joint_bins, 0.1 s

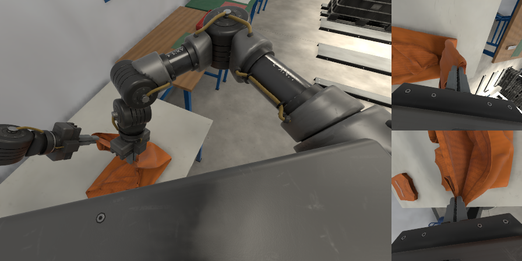R joints 91 -12 -98 103 -55 4 -21, 295 180 257, -27 38 -89, 66 -60 -45, 3. L joints 86 78 -97 140 -52 -16 12, 403 319 254, 38 -37 -85, 63 -57 53, 3. Torso joints 854. Base. Head -12 62. Camera 113 -13 730, 46 -10 -88, -21 -98 0

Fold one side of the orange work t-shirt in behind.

128 128 128 128 128 128 128 0 128 128 128 128 128 128 128 6 128 128 128 129 128 128
